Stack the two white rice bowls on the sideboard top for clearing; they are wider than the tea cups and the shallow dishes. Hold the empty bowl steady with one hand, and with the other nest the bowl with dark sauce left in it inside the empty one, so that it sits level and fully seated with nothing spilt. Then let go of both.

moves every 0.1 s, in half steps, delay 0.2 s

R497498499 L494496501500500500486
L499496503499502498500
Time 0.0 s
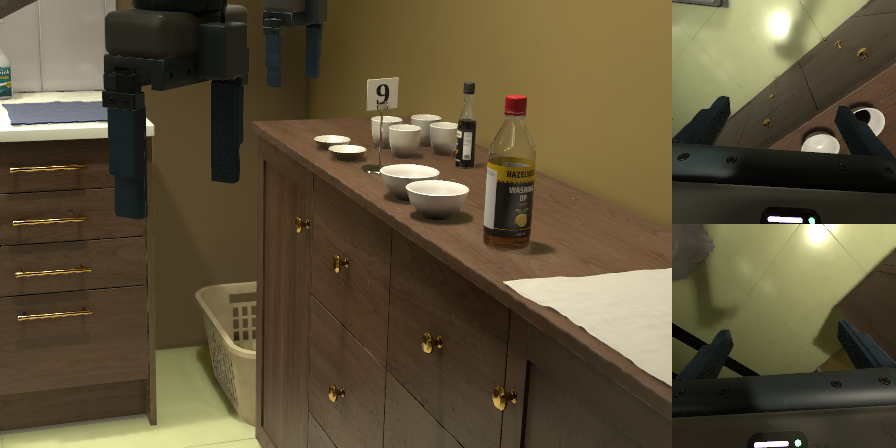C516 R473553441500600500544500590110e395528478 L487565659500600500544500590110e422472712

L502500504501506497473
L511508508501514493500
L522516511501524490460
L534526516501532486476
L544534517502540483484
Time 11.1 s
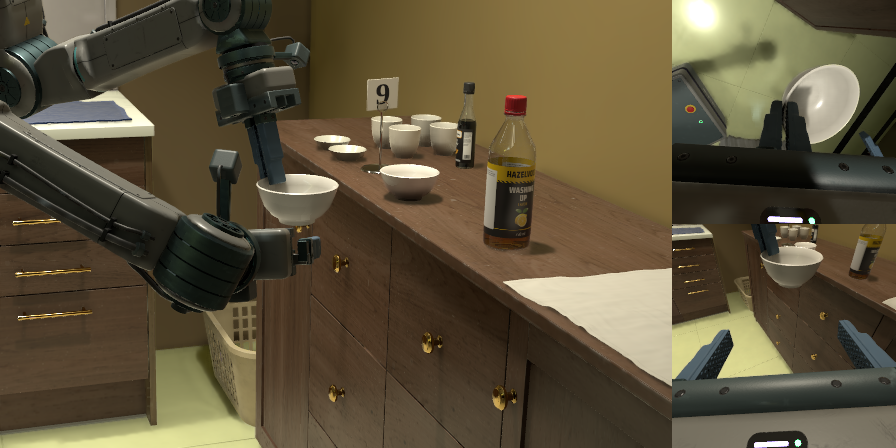C516 R482592538520519596598492481110e394536503 L482584573523594473560465428004e393562626

R497502524 L474512416500510500500
R497498511505504502500 L478510430500506500500
L482508446
L487506459
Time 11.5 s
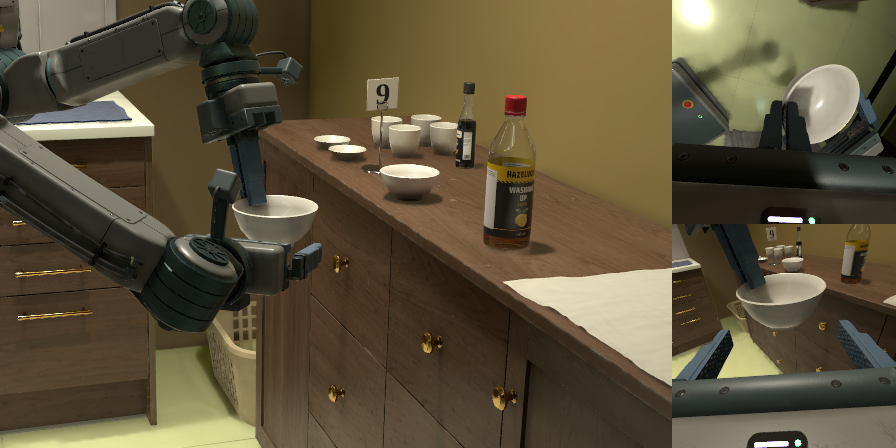C516 R482594544527511596596500473110e392538506 L478587558520594471553465423004e388562610

L491504471
L494500481
R496496500 L494498489
hold
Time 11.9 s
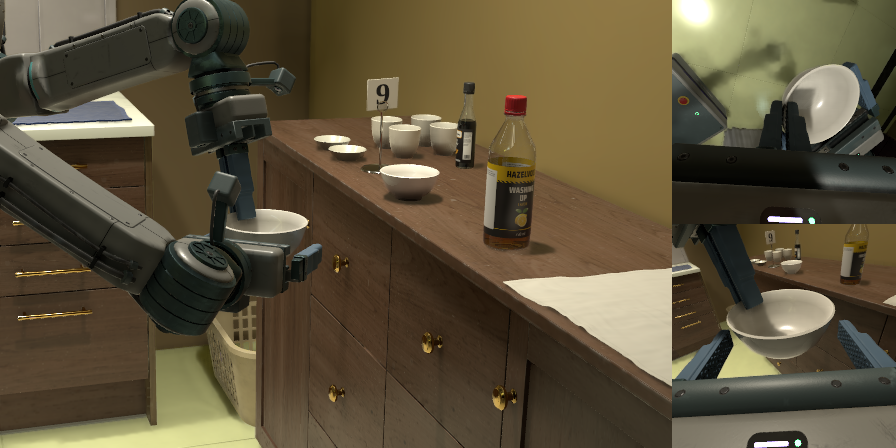C516 R483594545527510596596500472110e393538506 L476588552520594471552465422004e385562604

hold
R496496500500500500467
hold
L497496499
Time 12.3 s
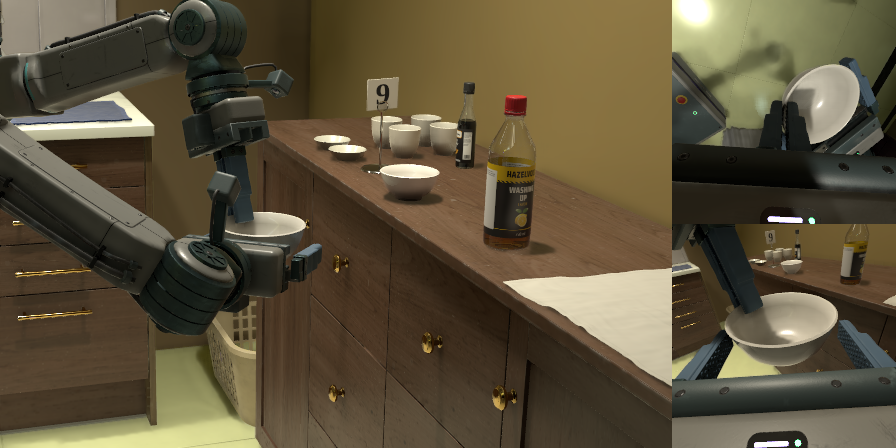C516 R482594545527510596596500473110e393538506 L476589551520594471552465422004e385561603

hold
hold
hold
R498496501500500500493
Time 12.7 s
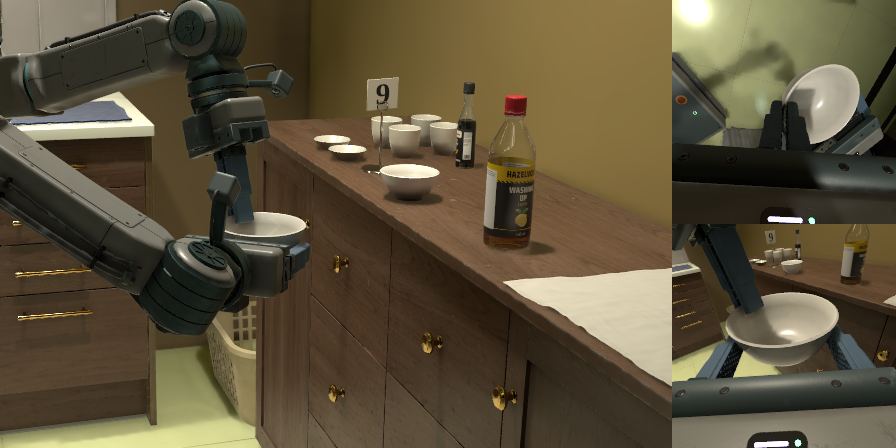C516 R482593545527510596596500473083e393538506 L476589551520594471552465422004e385561603

R498496501500500500504
hold
hold
hold
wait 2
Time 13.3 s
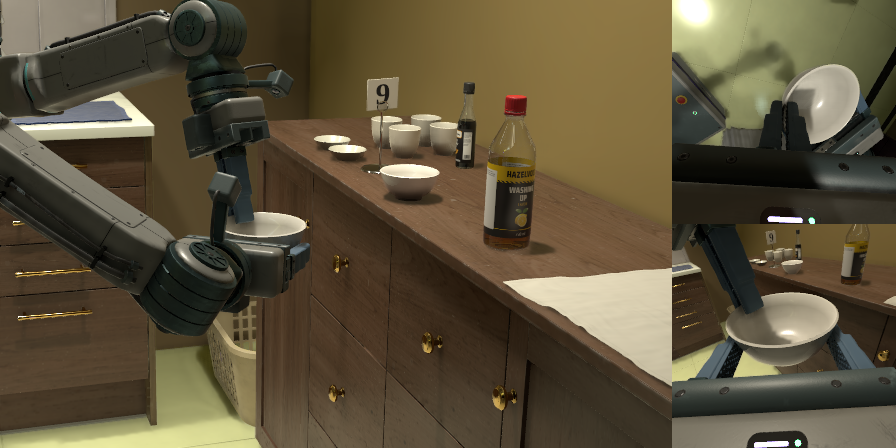C516 R482594545527510596596500473083e393537506 L476589551520594471553465422004e385561603

L497498499500500500518
hold
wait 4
L496494502
L496488505
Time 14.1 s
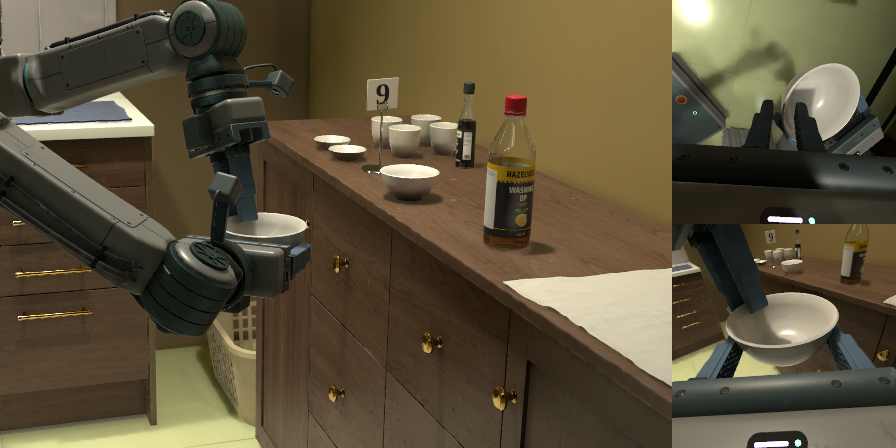C516 R483594545527511596596500473083e393537506 L476589551520594471553465422022e385561603

L492478507
L490466510
L489450522500498500500
L491436542500494500500
